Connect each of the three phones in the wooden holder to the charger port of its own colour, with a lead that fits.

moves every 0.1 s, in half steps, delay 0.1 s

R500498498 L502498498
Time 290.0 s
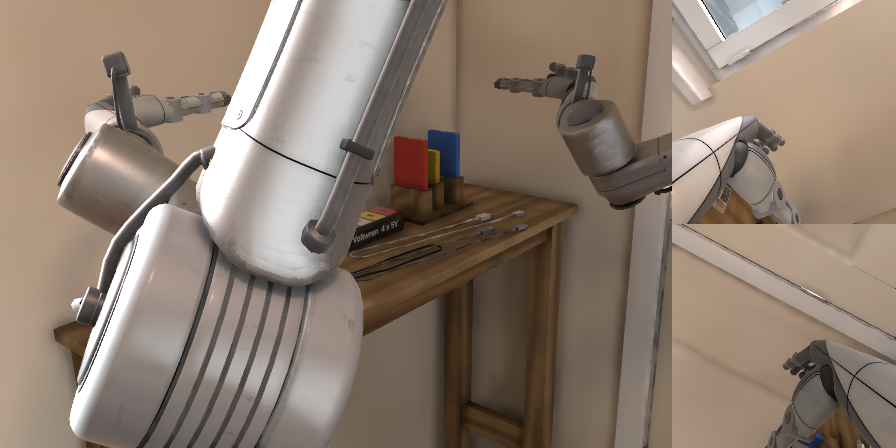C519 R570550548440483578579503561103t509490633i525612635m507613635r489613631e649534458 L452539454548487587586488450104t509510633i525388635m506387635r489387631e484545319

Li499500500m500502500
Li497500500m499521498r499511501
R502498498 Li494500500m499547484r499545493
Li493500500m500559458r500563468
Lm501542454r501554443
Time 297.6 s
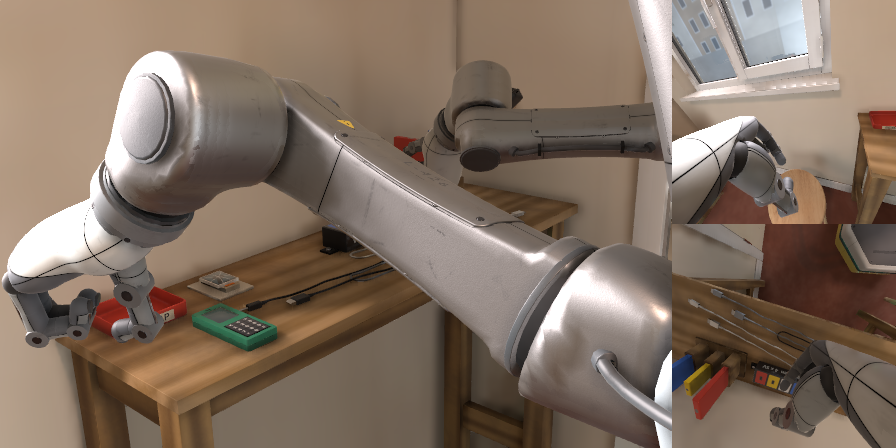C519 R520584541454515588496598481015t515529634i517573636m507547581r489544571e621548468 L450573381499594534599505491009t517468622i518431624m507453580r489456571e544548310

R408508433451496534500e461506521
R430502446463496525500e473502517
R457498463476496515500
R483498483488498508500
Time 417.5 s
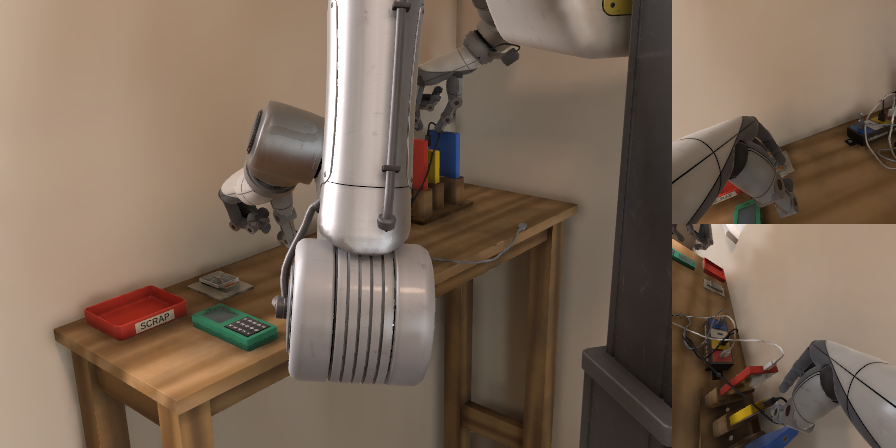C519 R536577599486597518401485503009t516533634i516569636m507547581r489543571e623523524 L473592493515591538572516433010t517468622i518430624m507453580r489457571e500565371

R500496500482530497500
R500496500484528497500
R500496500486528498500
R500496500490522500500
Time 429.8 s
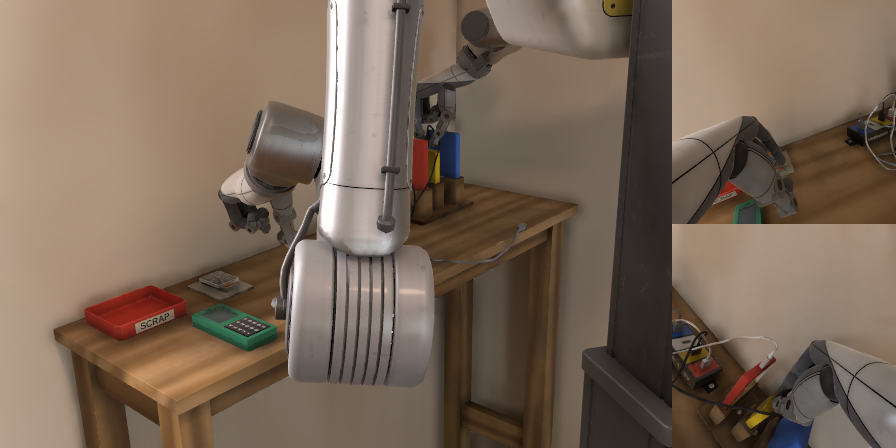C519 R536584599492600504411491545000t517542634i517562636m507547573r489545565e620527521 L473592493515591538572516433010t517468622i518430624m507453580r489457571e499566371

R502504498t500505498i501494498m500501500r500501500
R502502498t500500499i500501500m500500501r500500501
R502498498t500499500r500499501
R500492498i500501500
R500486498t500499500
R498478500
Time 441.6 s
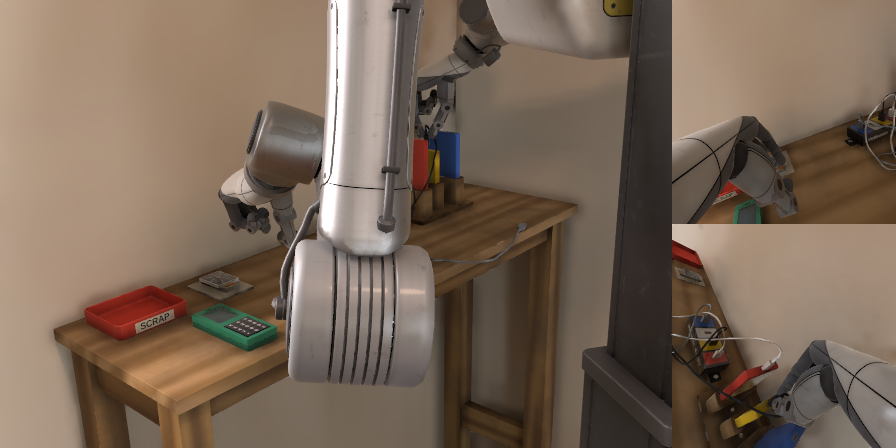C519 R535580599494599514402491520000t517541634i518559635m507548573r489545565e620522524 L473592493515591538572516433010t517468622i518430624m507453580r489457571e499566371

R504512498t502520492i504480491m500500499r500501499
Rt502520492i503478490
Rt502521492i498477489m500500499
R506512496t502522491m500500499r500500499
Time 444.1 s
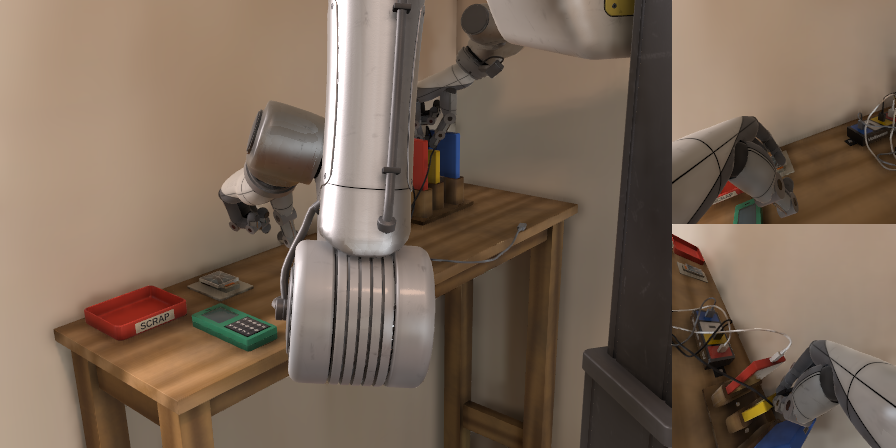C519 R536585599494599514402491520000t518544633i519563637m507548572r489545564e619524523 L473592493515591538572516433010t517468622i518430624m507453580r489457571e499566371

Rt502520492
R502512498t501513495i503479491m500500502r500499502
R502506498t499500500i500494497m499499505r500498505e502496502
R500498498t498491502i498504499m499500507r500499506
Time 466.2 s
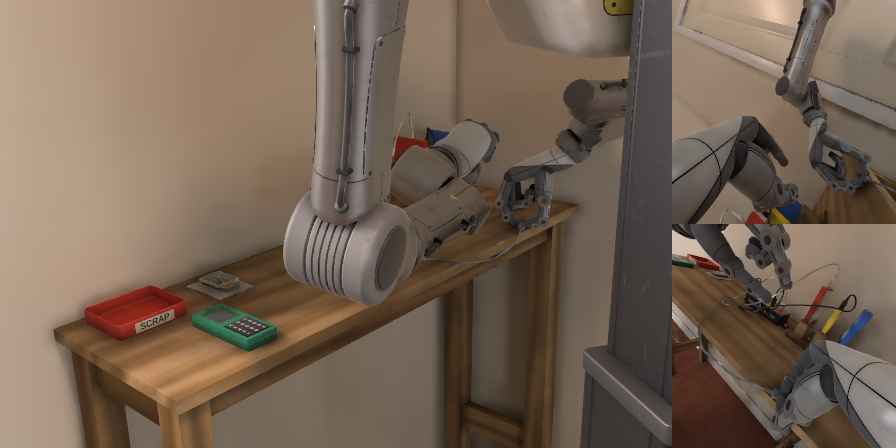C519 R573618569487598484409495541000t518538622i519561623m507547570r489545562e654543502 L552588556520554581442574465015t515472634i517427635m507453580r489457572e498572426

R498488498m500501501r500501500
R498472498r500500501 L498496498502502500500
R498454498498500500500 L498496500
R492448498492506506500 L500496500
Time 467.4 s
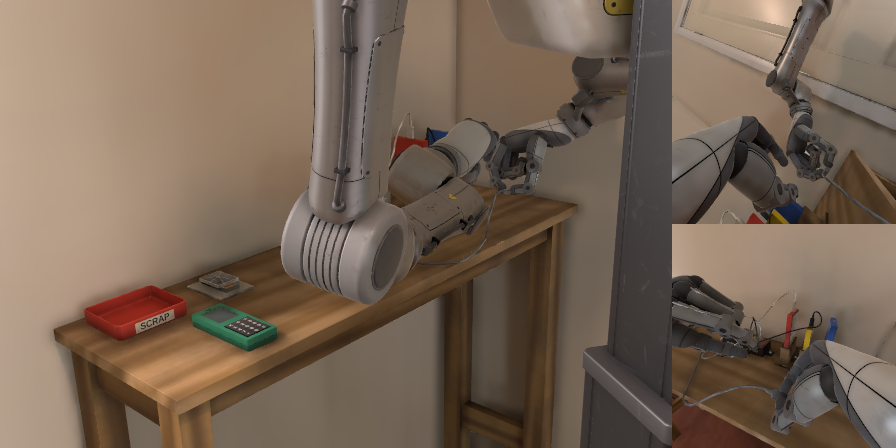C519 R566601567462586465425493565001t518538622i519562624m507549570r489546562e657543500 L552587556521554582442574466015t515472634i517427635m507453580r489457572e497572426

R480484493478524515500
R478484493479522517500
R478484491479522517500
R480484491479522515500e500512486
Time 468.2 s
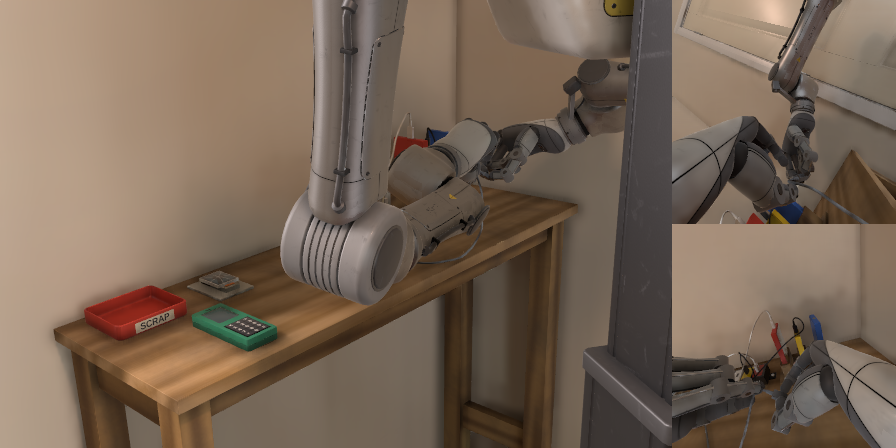C519 R557594565432561459450503587001t518538622i519562624m507549570r489546562e656549494 L552587556521554582442574466015t515472634i517427635m507453580r489457572e497572426

hold
Rt501505498i501495498
Rt500505498
Rt500505498
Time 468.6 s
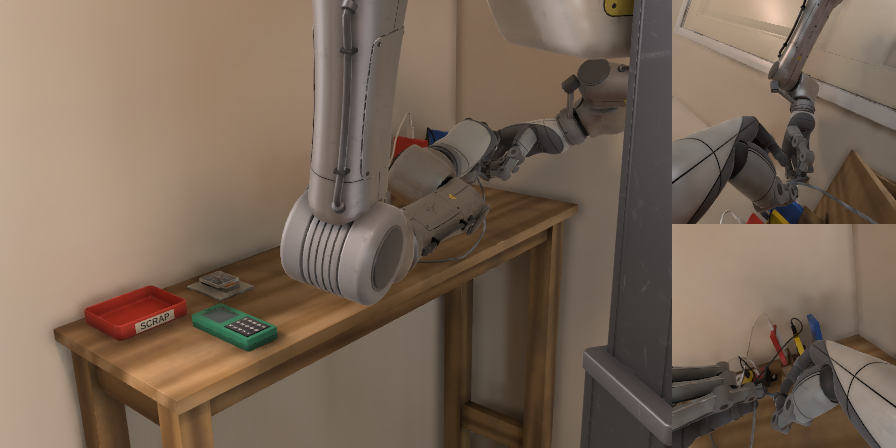C519 R556593564430559459452505588000t518539622i519561624m507549570r489546562e656550493 L552587556521554582442574466015t515472634i517427635m507453580r489457572e497572426

Rt500504499i500496499
Rt500504499 L502502500502494498500
Rt500504499i501496498r500500501 L504506502504486496500
Rm500499501 L506510504504478496500
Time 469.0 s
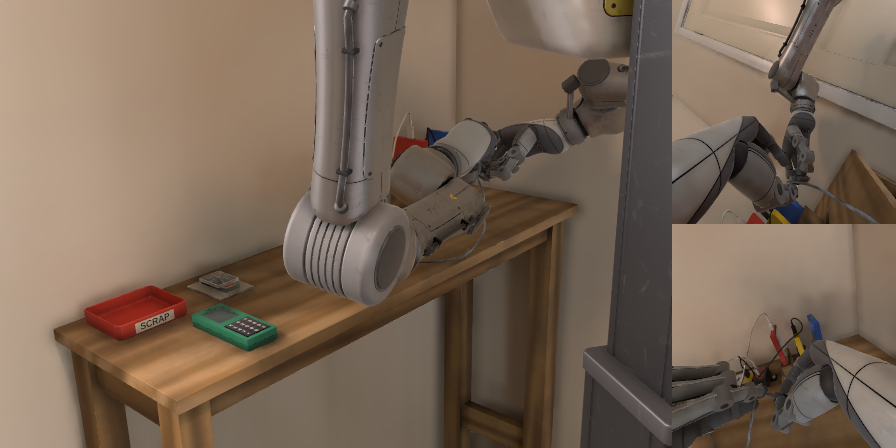C519 R556593564430559459452505588000t518539622i519561624m507549570r489546562e656550493 L552587556520553582443575466015t515472634i517427635m507453580r489457572e499573426

L510512506504474494500
L506510504502482496500e576494488
L500504500502492500500e518498499
Le490500502
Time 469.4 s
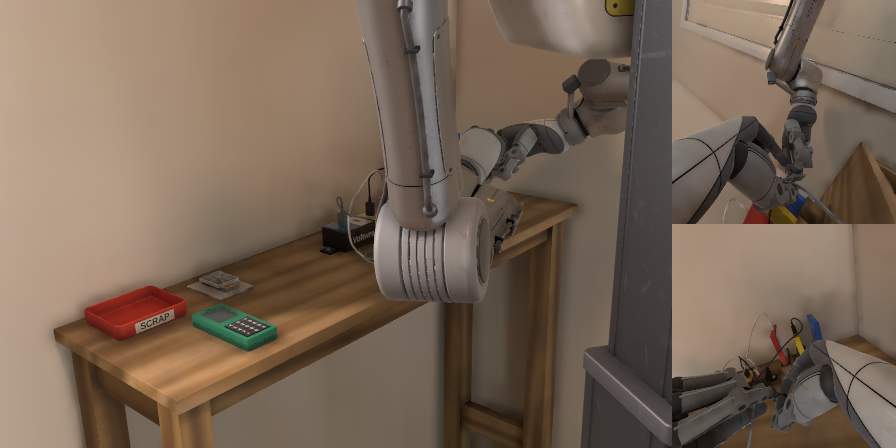C519 R556593564430559459452504588000t518539622i519561624m507548570r489546562e656550493 L554590558509550586451577460015t515472634i517427635m507453580r489457572e519573421

L496500498
Le488502502
R500498498
hold
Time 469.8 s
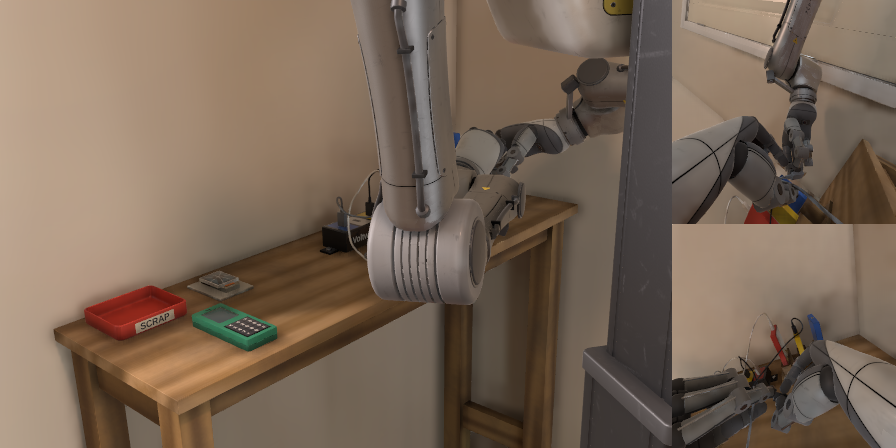C519 R556593564430559459452504588000t518539622i519561624m507548570r489546562e656550493 L553590558508550586451578460015t515472634i517427635m507453580r489457572e517573421

Le494500500
hold
L500498498t500497500
L502506508500498498500t501494500i499503501
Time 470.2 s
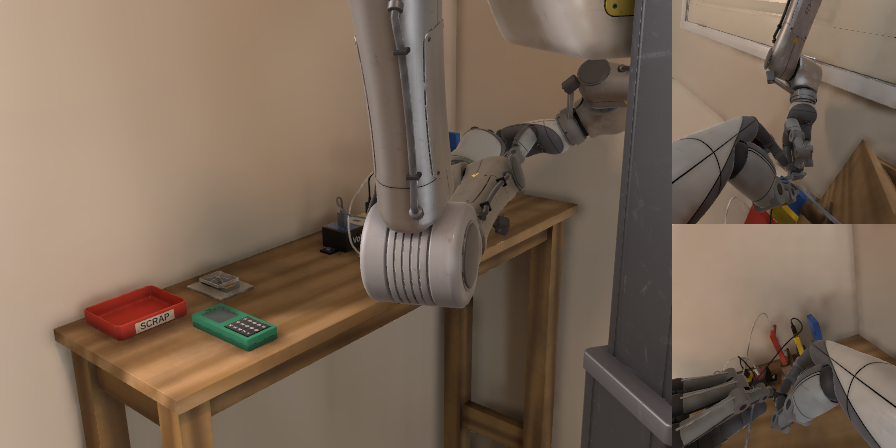C519 R556593564430559459452504588000t518539622i519561624m507548570r489546562e656550493 L554590558508550586451577460015t515472634i517427635m507453580r489457572e515573421

L503512520500496498500e507496522
L501508516500496500500i500505500e503496520
L500500504t501496499i501505499
Lt500499500
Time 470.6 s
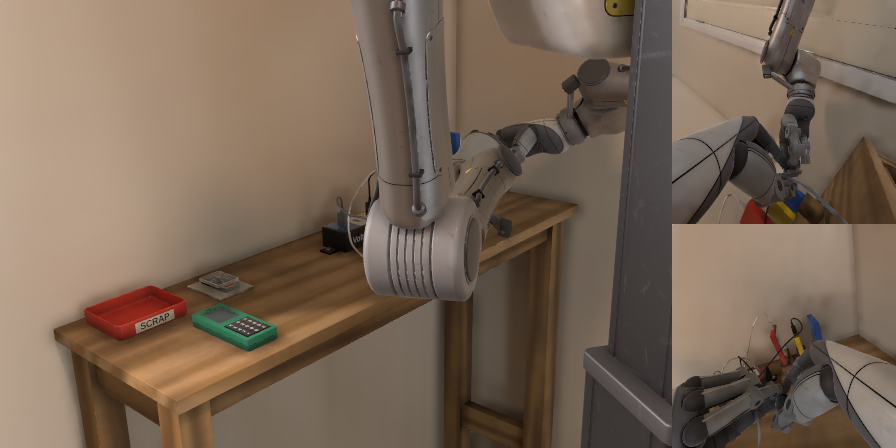C519 R556593565430559459452504588000t518539622i519561624m507548570r489546562e656550493 L554592561507550587453578459008t516466634i516430636m507453580r489457572e516573424

Li500502500
Lt500497500i500505500
Lt501495500
Li501506500
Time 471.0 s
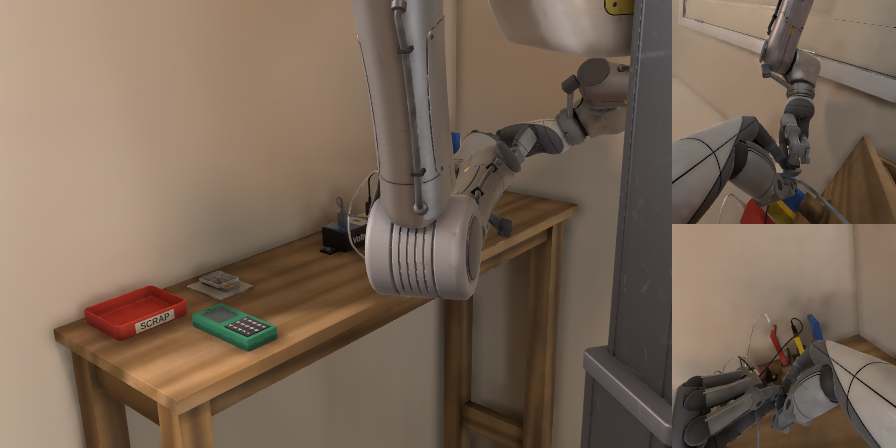C519 R556593564430559459452504588000t518539622i519561624m507548570r489546562e656550493 L554592561506550586452578459005t516465634i517433636m506453580r489457572e517573424

Lt501496500i501507499
Lt501496500i501508499
Rt500505498i500494497 Lt501496500i500503499
Rt501506498i501493497m500501499r500500499 Lt501496500
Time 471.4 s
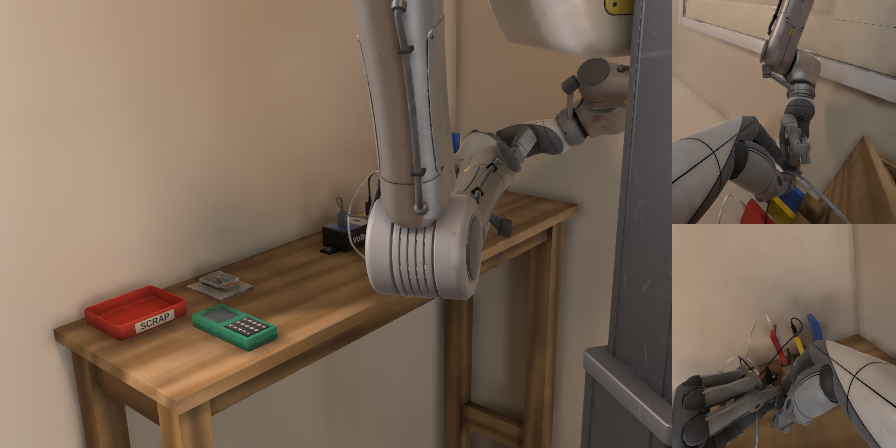C519 R556593564430559459452505588000t518539622i519561624m507548570r489546562e656550493 L554592561507550586453578459000t517459634i517436636m506453580r489457572e517573424

Rt500507498m500501498 Lt501493498i502511497m500500499r500500499
Rt501508497i502492496r500501498 Lt501492497i502513496m500500498r500500498
Rt501509497i502490495 Lt500492497i502514496m500500497r500500497
Rt501509497m500500499 Lt501490496i502515495m500500497r500500497
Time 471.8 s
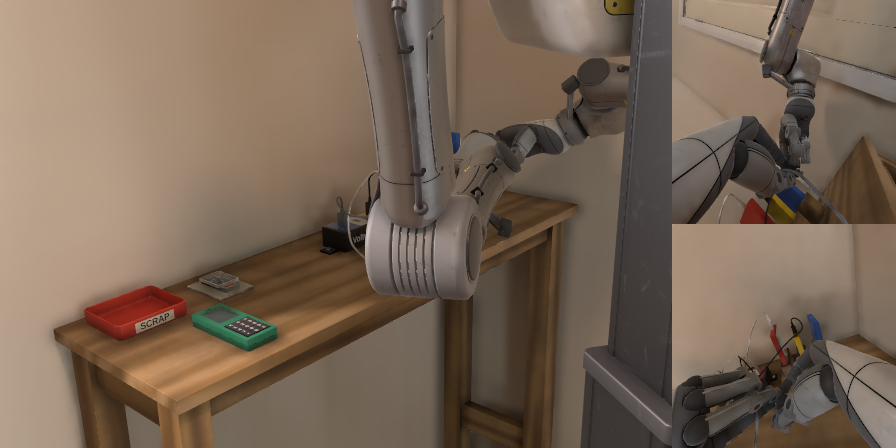C519 R556593564430559459452504588000t518540622i519562624m507549569r489546561e656550493 L554592561507550586453578459000t517457634i517437636m506453579r489457571e516573424

Rt501510497i502489495 Lt501489496i503516495m500500497r500499497
Rt501510496 Lt501488495i503516494m500500497
Rt501509496 Lt501487495i503517494
L500500496t501486495i503518493r500500499
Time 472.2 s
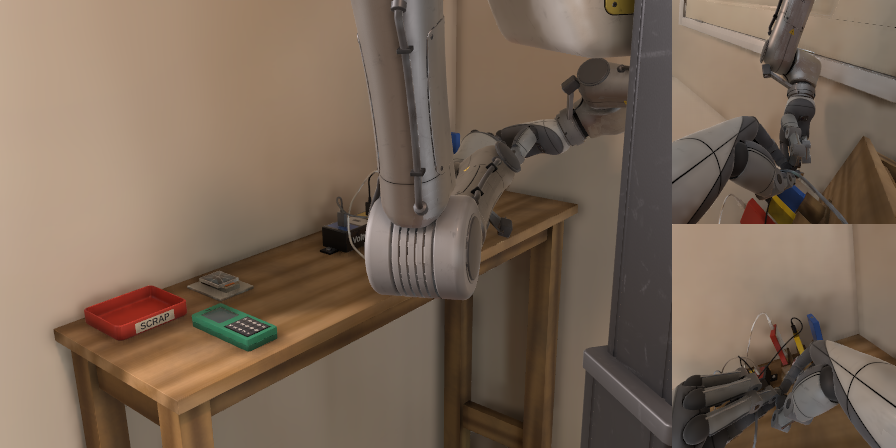C519 R556593564430559459452505588000t518540622i520562625m507549568r489547560e656550493 L554592561506550587453578459000t517457634i517438636m507453576r489456567e516573424

Lt501485495i503519493m500500499
Lt501484494i503520492r500500499
Lt502483493i504521491m500500499
Lt502482493i504523491m500500499r500499499
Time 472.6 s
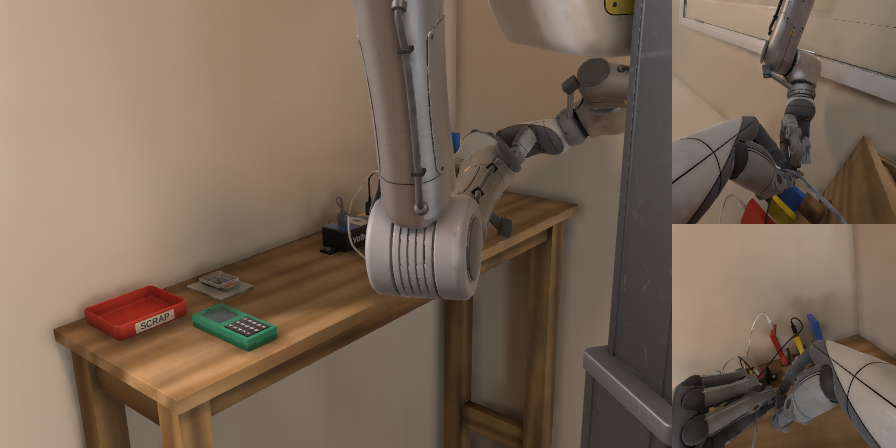C519 R556593564430559459452505588000t518540622i520561625m507549568r489547560e656550493 L554592561506550587453578459000t517457634i517439636m507453574r489456566e517573423

Lt502481492i504524490m500500498
Rt502511496 Lt502480492i499524489r500500499
Lt502479491i501526488r500500499
Lt502478490i505527488
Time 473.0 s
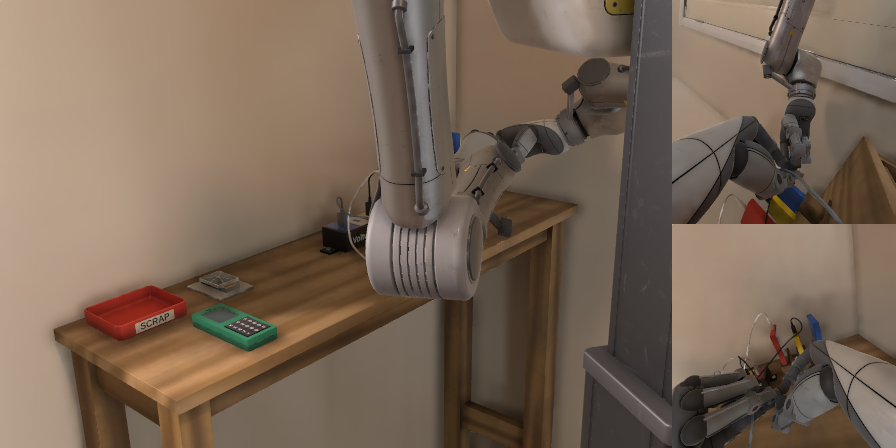C519 R556593564430559459452504588000t518539622i520561625m507549568r489547560e656550493 L554592561506550587453578459000t517456634i517439636m507453573r489455565e517573423

Ri501489494 Lt502476490m500500499r500500499
Lt503475489i505529486
Lt503475489i505530486r500500499
Ri501490494 Lt503473488i506531485m500500499
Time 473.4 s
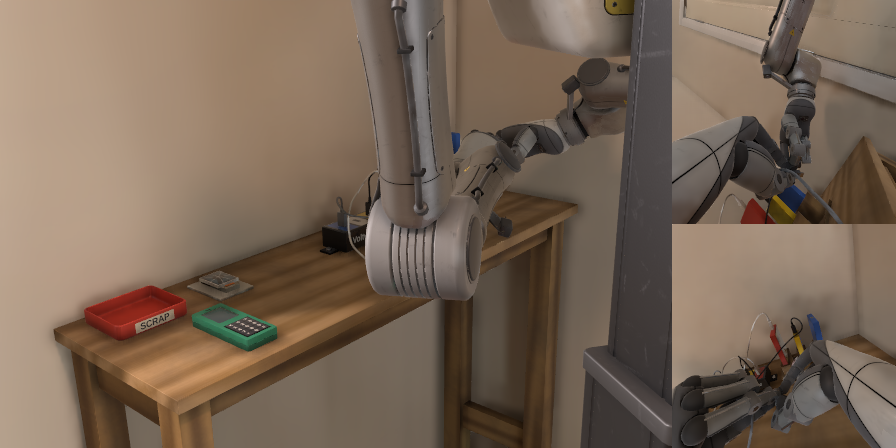C519 R556593564430559459452505588000t518539622i520561625m507549568r489547560e656550493 L554592561506550587453578459000t518456634i518439636m507453572r489455564e516573423

Rt501505498i501495497 Lt503472487i506532484r500499499
Rt500499500i501500500 Lt503471486m500499499r500499499
Ri501500500 Lt504470486i507533483
Rt500499500i500501500 Lt504469485i507534482m500500499r500500499
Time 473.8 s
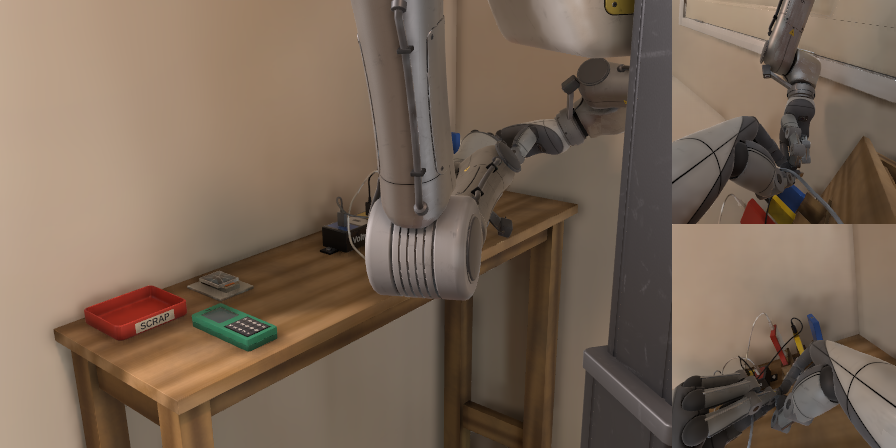C519 R556593564430559459452504588000t518539622i520561625m507549568r489547560e656550493 L554592561507550587453578459000t518456634i518439636m507452571r489454563e516573423

Rt500499500i500501500 Lt504469484i507535481m500500499
Rt500498500i500502500 Lt504468483i508536480r500500499
Rt499494500i499506499m500500501r500499501 Lt504467482i508537479m500500499
Rt498490500i498511498m500499506r500498505 Lt504469485i507535482m500500498r500499499
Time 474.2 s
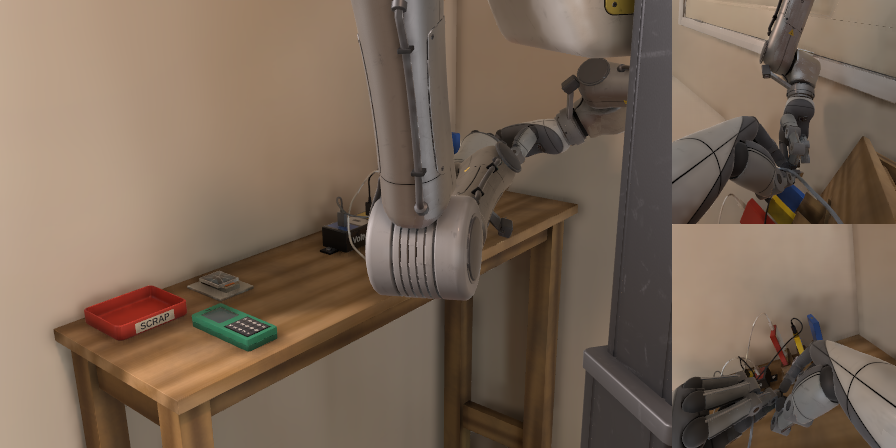C519 R556593564430559459452504588003t517537622i520564626m507549568r489547560e656550493 L554592561506550586453578459000t518455634i517439636m507452570r489454562e517573423

Rt498489499i498508498r500499506 Lt502477490i505528487r500499498
Rt499495500i499503499m500500506r500499506 Lt502484494i504521492m500499498
Rt500501500m500500506r500499506 Lt501483494
Rt501504500m500500506 Lt502483493m500500499
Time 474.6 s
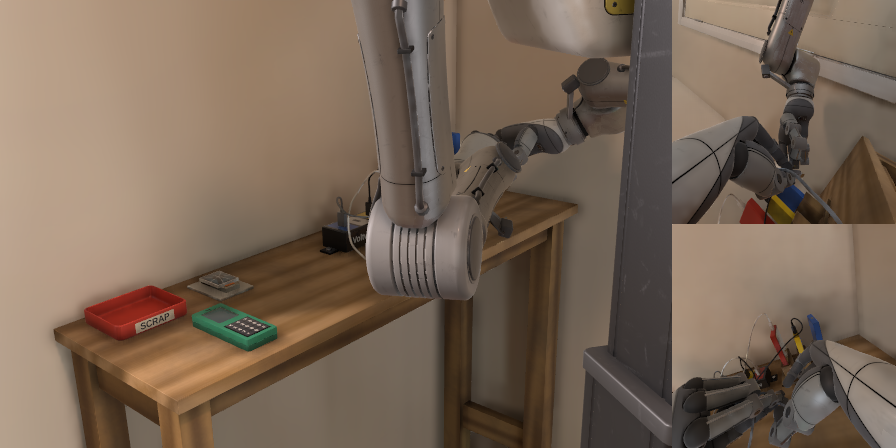C519 R556593564430559459452504588017t516527622i518572623m507548575r489545567e656550493 L554592561506550586452578459000t517456634i522440637m507451568r489453560e517573423

Rm500499504r500499503 Lt502482493
Rt501503500 Lt502482493
R508490502 Lt502482493
R522478511t501503500m500500501 Lt502482493
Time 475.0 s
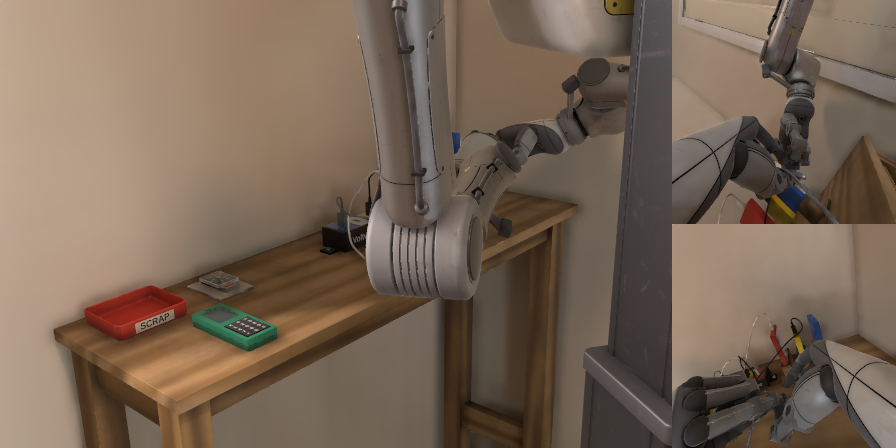C519 R556593564430559459452504588013t516529622i518571624m507547580r489543571e656550493 L554592561506550586453578459000t517457634i524441637m507451567r489453560e517573424

R525480519504496494500 L500492504498500502500t502482493
R523490523511492484500 L500488512494500506500t502482493
R515498519511492484500t500499500 L500490510t502482493
R506500508 L498496502498500502500t502480492i497522490
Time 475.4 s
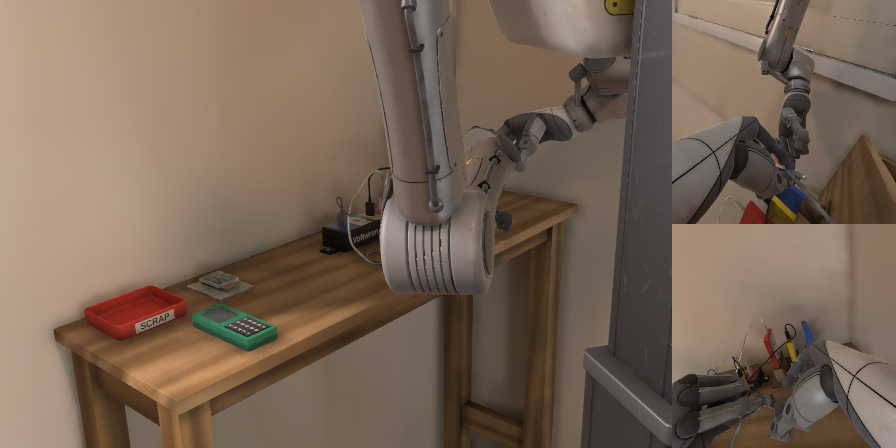C519 R562591569436565460450504586011t517532622i518571624m507547580r489543571e658546496 L554591563505552585451575457000t517457634i524441637m507451567r489453560e520572424

Lt502482493i497520491
L498496496t502482493
Lt502482493
Lt502482493
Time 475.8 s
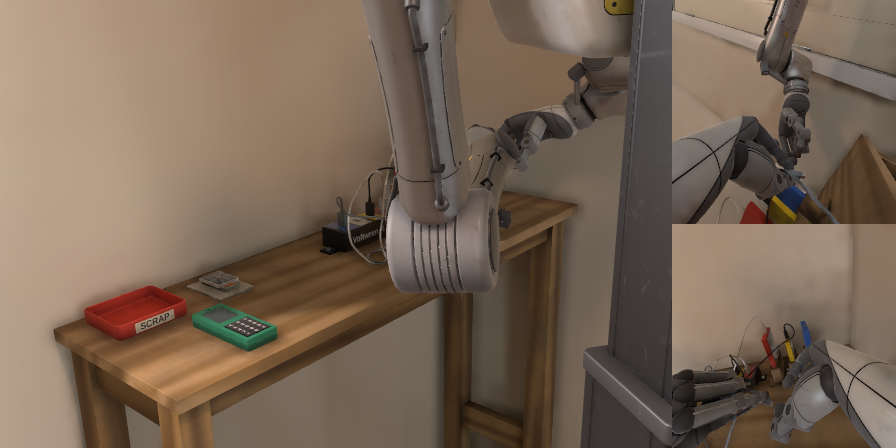C519 R562591570437567460449504586012t516531622i518571624m507547580r489543571e658545497 L554591563505553585450575456000t517457634i522440636m507451567r489453560e521572424

R496498496t500501500i500498500 Lt502482493
R492494490500506502500t500503499i500497499m500500499 L494498496500504494500t502482493
R489492482498512506500t500501500i500499500m499500500 L488498492502512490500t502482493
R485492474498518512500 L484496489503518484500t502480492i499522490
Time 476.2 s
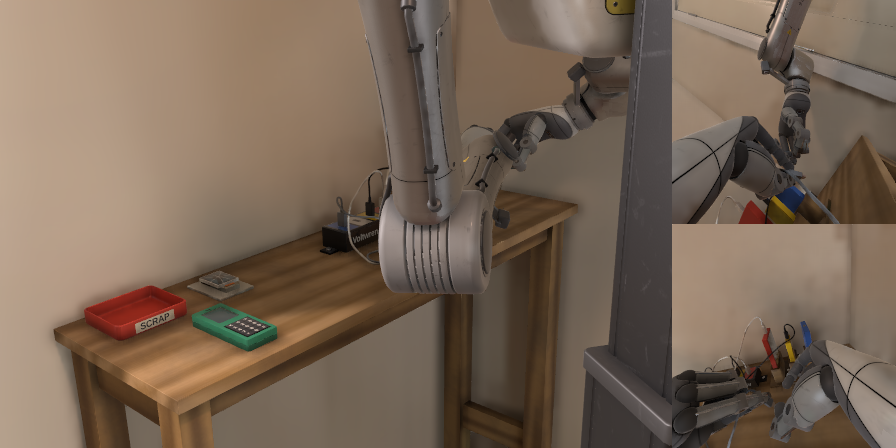C519 R562590569435566461451503587010t517532622i518570623m507547580r489543571e659546496 L554591562508553585451576457000t517457634i522441636m507451567r489453560e519572425

R483494469498520514500 L480496487503522480500t502480492
R483494469498522514500 L478498487501526478500t503476490i501526488e336472559
R485494472498522512500 L476502487501528476500t503472487i504529485m500500501e338452575
R489496476500516510500 L476502487501526478500t504468485i506533483e361440582
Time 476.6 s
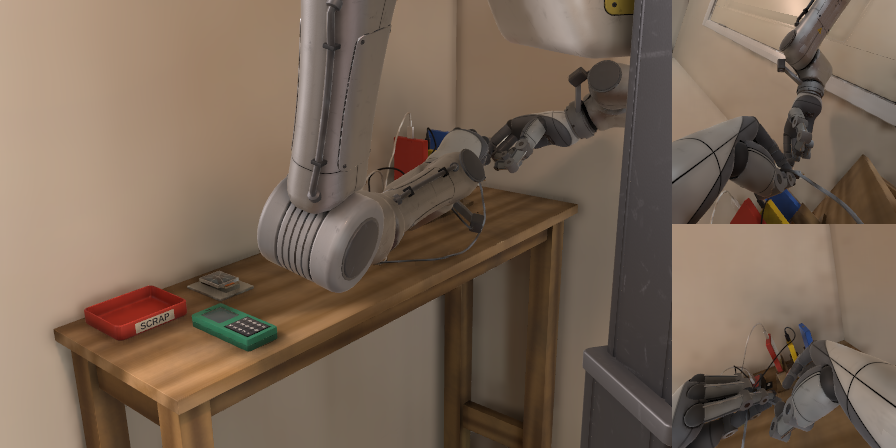C519 R558589563424559471465501594010t517532622i518570624m506547580r489543571e660553486 L551590560530549582457583466000t517457634i518441636m507451567r489453560e491570431

R493496484500512508500 L476502489501522480500t504465482i507536480e395438577
R494498490 L482500491501518484500t505462479i508539477
L490500494502512490500t505462479
L496498496502506496500t504466483i507535481
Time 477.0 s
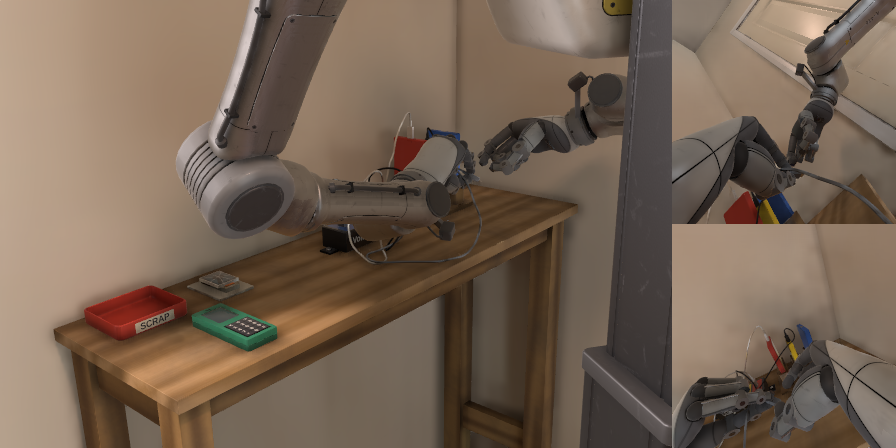C519 R556588561420555476472500596010t517532622i518570624m506547580r489543571e658558478 L547591558547543577464589473000t517457634i518441636m507451568r489453560e468559445

Lt503474488i505528486m500500499
L500498498500502500500t502481493i504521492m500499498r500499499
Lt502482493i504520492m500500499
L500498498t502481493r500500501
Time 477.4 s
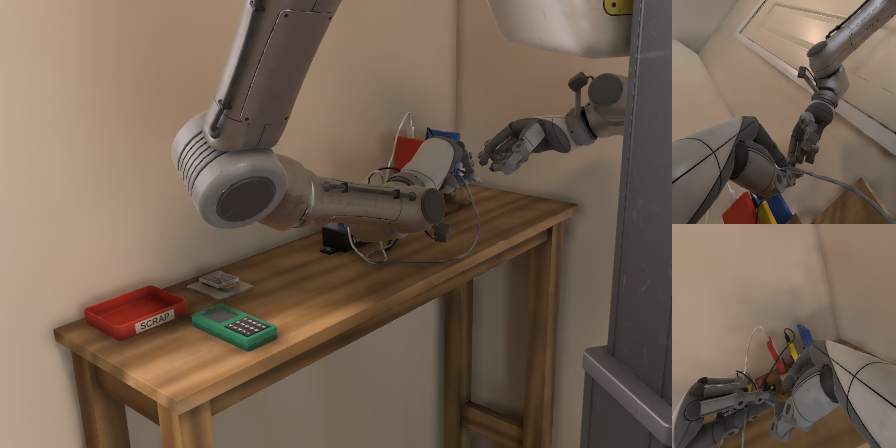C519 R556588561420555476472500596010t517532622i518570624m506547580r489543571e658558478 L547591558550542576464590474000t517457634i517440636m507451567r489453559e466557448

Lt502481493i503521491r500501501
Lt502482493i493517492
L502496498t502483494m500500501
Lt502482493i496520491
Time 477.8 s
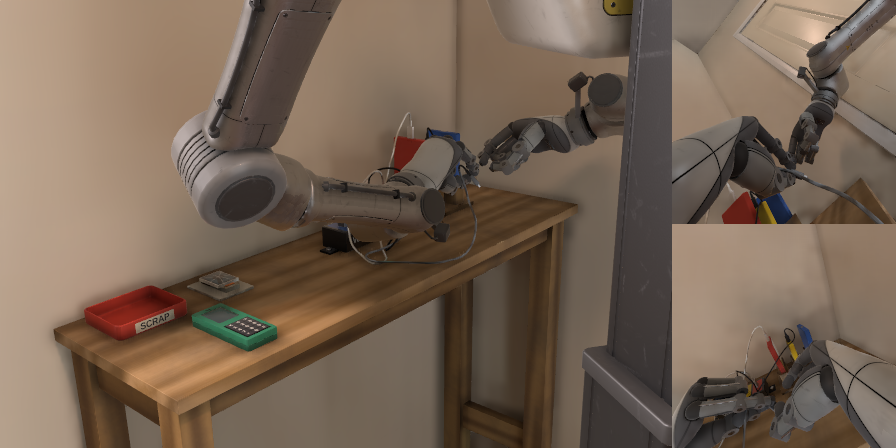C519 R556588561420555476472500596010t517532622i518570624m506547580r489543571e658558478 L547591558550542576464590474000t517456634i525441637m507451567r489453560e466557448

Lt502482493
Lt502482493
L500498496t502481493
Lt502480493
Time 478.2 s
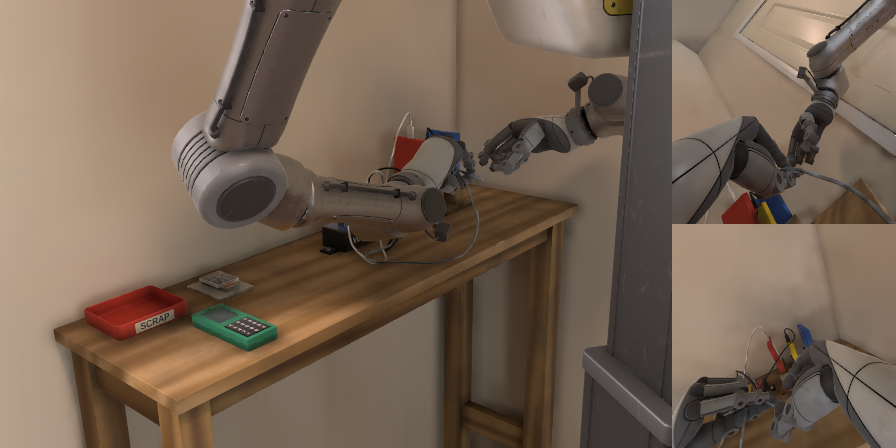C519 R556588561420555476472500596010t517532622i518570624m506547580r489543571e658558478 L547591558550542576464590474000t517458635i518441636m507451568r489453560e466557448

R498498498498500496500 Lt502480493
R496498498496500490500 Lt502480493
R492500498495500484500 Lt502480493
R490502498491500476500 Lt502480492
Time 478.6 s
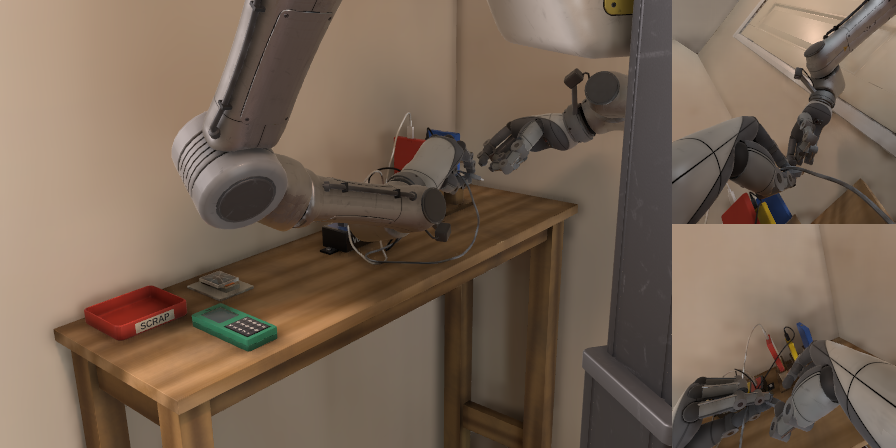C519 R556589561423558475472504596010t517532622i518570624m506547580r489543571e657558478 L547591557550542576464590474000t517458635i518441636m507451568r489453560e466557448

R488504498489502472500 Lt502480492
R488502500491502472500 Lt502480492
R486508496493502478500 Lt502480493
R482514493496500488500 Lt502480493
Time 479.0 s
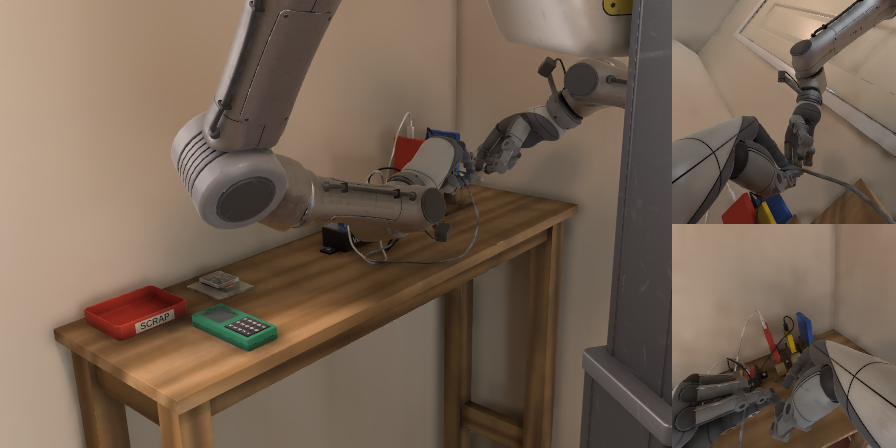C519 R554590561435570471475516596010t517532622i518570624m506547580r489543571e652558483 L547591557550542576464590474000t517458635i518441636m507451568r489453560e466557448

R486516492 Lt502480493
R494506494500500498500 Lt502480493
Lt502480492
Lt502480492
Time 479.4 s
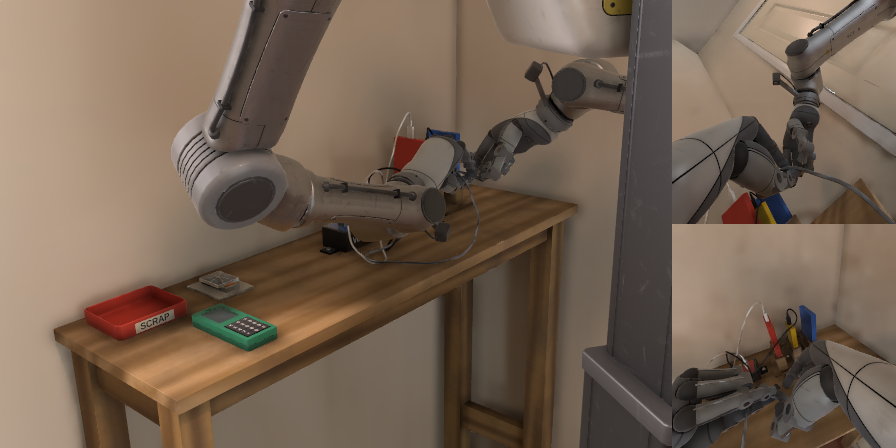C519 R552593560438572470476518595010t517532622i518570624m506547580r489543571e649558484 L547591557550542576464590474000t517458635i518441636m507451568r489453560e466557448

Rt500503500i500496500 Lt502480492
Rt501504500 Lt502480493
Rt501504500i501495500 Lt502480493
Rt501505500i501495500 Lt502480493
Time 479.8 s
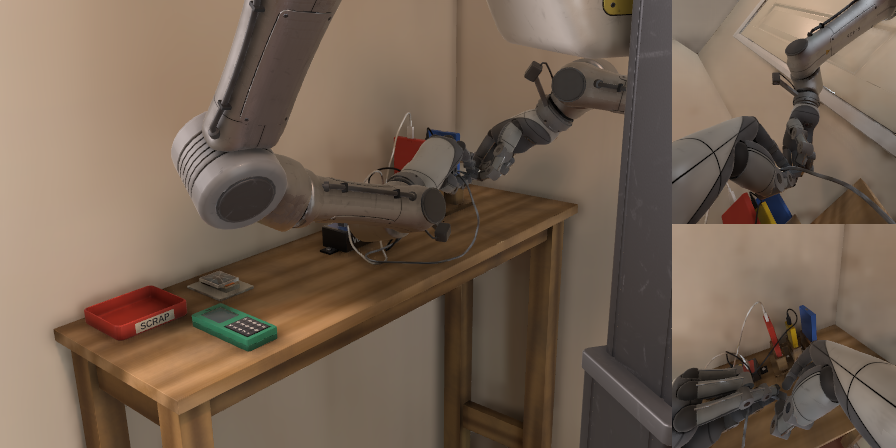C519 R552593560438572470476518595006t517535622i518568624m506546580r489543571e649558484 L547591557550542576464590474000t517458635i518441636m507451568r489453560e466557448

Rt501504500i501495500 Lt502480492
Rt501504500i500495500 Lt502480492
Rt500499500i500495500 Lt502480492
Rt500502499i500497498 Lt502480493
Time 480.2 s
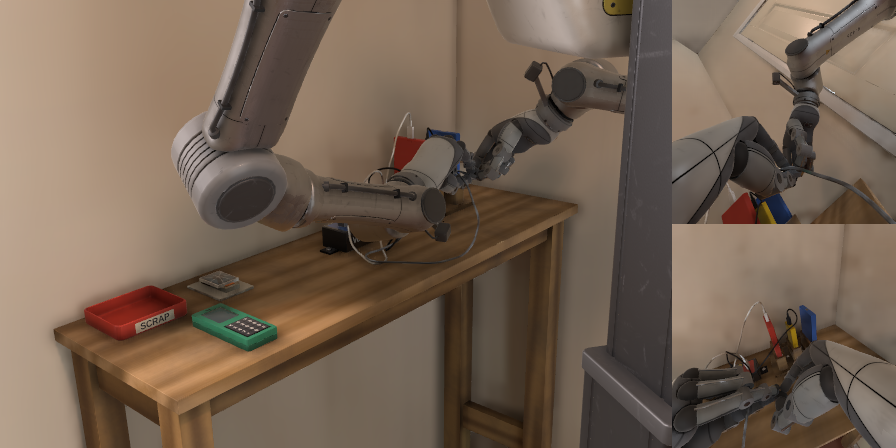C519 R552593560438572470476518595000t518538622i519563624m506547580r489543571e649558484 L547591557550542576464590474000t517458635i518441636m507451568r489453560e466557448

Rt501506498i501494497m501500497r500500498 Lt502480493
Rt501511497i502492495r500500497 Lt502480493
Rt501510497m500500496r500500497 Lt502480493
Rt501510497i501491496m500500497r500500497 Lt502480492
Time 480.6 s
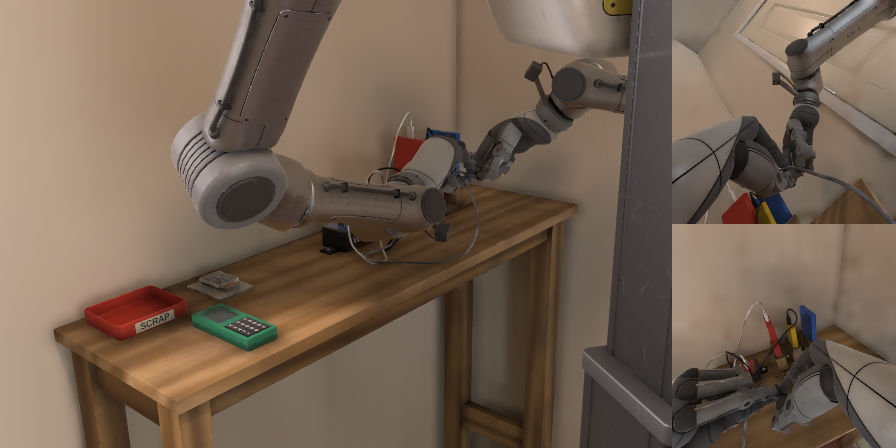C519 R552593560438572470476518595000t518539622i520562623m507547577r489543569e649558484 L547591557550542576464590474000t517458635i518441636m507451568r489453560e466557448

Rt501510496m500500497r500500497 Lt502480492
Rt501510496m500500497r500500497 Lt502480492
Rt501510496m500500497r500501497 Lt502480493
Lt502483494i503517493m500500501r500500501
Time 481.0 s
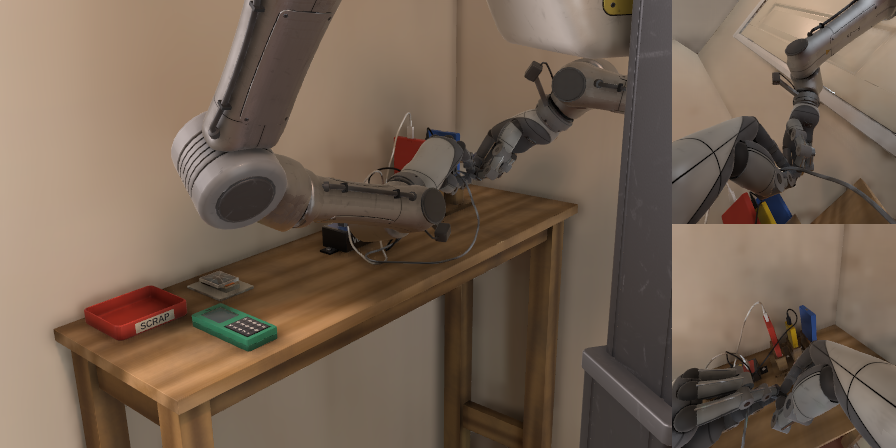C519 R552593560438572470476518595000t518539622i519562623m507547573r489544565e649558484 L547591557550542576464590474000t517458635i518441636m507451568r489453560e466557448

Rt501510496m500500497r500501497 Lt500494497i501506497m500501505r500502505
Lt499505499i499494499m500501509r500504508
Rt501510496m500500497r500501498 Lt499509500i498491500m500502509r500503508
Rt501510496m500501498r500501498 L500498498t499509500i498490500m500501506r500501506
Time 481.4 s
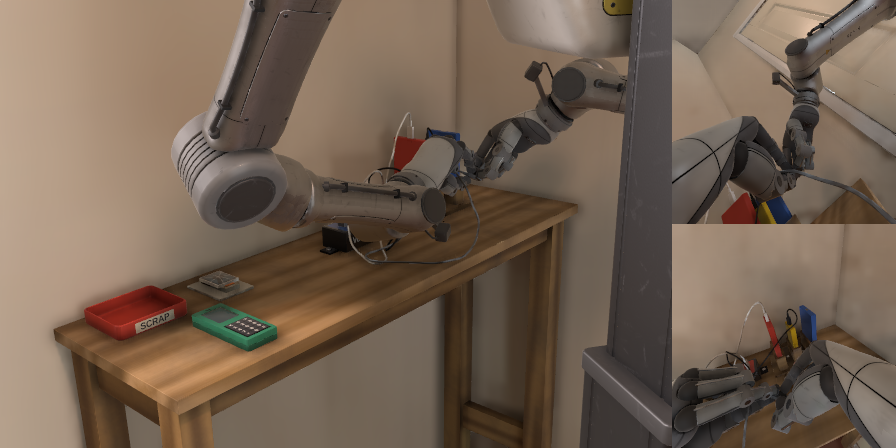C519 R552593560438572470476518595000t518539622i519561623m507547570r489545562e649558484 L547591557550542576464590474000t517461634i518439635m507452575r489457566e466557448

Rt501510496 Lt499507500i499494500m500501504r500500504
Rt501509497m500502499r500501499 Lt500502500m500500502
Rt501509496
Rt501509496 Lt500501500i500498500
